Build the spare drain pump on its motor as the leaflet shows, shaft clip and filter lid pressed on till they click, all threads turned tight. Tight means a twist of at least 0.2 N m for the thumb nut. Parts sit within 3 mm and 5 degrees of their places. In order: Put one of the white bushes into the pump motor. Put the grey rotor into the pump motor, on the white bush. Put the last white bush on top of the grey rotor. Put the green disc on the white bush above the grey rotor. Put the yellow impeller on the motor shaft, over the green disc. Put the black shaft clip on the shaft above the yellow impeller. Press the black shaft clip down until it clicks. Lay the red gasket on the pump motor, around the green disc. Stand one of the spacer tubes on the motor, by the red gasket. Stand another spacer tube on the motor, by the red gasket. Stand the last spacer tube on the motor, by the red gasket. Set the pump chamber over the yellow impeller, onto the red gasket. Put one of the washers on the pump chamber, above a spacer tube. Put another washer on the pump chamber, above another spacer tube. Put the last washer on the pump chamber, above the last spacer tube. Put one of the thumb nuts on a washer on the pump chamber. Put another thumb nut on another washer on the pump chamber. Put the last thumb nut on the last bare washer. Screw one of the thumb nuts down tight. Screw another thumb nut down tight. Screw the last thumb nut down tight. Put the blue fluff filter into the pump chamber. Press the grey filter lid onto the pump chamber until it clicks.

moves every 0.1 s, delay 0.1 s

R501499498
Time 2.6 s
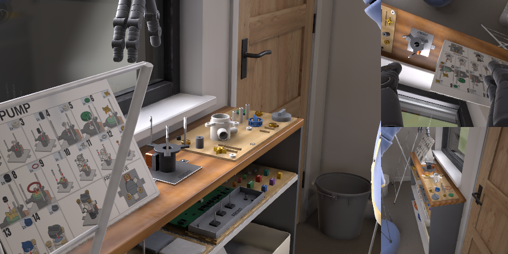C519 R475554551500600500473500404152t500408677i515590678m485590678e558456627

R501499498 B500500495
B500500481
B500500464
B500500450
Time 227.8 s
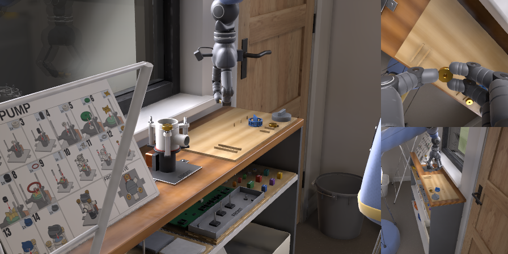C519 R522610635500600501491499600014t500480659i515517660m485515660e603487697

R469484442500499500500
R470484445e463492463
R472485448e467493464
R477488456499499501500e474496470
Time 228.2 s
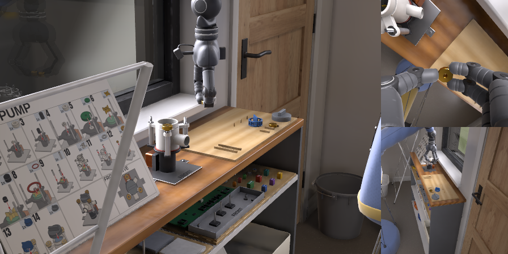C519 R509604611501600501490499599014t500480659i515517660m485515660e585483680

R481492464
R484496470
R486500472
R489506478
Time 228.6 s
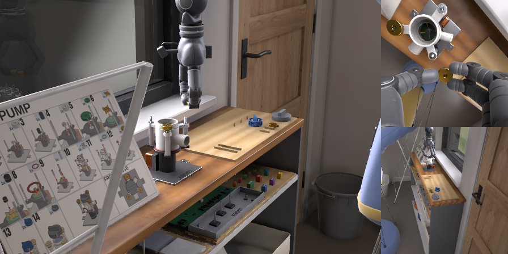C519 R501600595500600500489500599014t500480659i515517660m485515660e575481667

R493511485
R497508493
hold
hold
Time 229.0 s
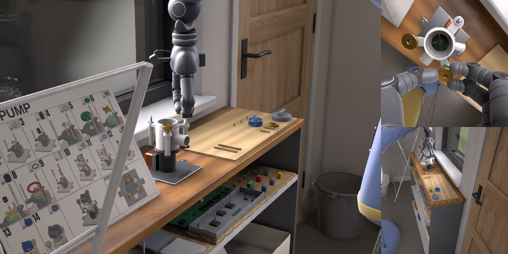C519 R497604588500600500489500599014t500480659i515517660m485515660e570484663

hold
hold
R500500499
R500501499
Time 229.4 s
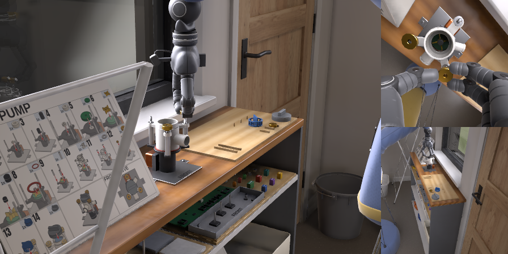C519 R497604588500600500489500599014t500480659i515517660m485515660e570484663

R500502499
R500502499
R501503499
R501504499
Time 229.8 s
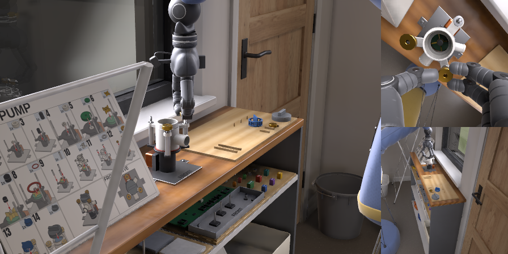C519 R497605589500600500489500599014t500480659i515517660m485515660e570485663

R500504499
R500504498
R500504498
R500503499
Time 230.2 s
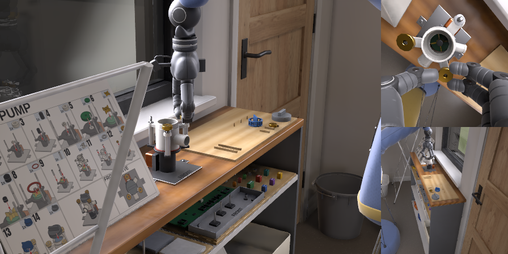C519 R497608589500600500489500599014t500480659i515517660m485515660e569486664

R500502499
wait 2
Ri500498499
Rt500501500i500499500m500499500
Rt500499500i500501500m500501500
Rt500498500i500502500m500502500
Rt500496500i500504500m500504500
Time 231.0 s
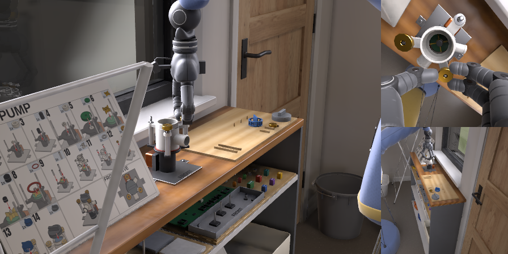C519 R497608589500600500489500599016t500479659i515517660m485516660e568487664

Rt500495500i500505500m500505500
R501499498i500506500m500508500
Rm500505500
hold
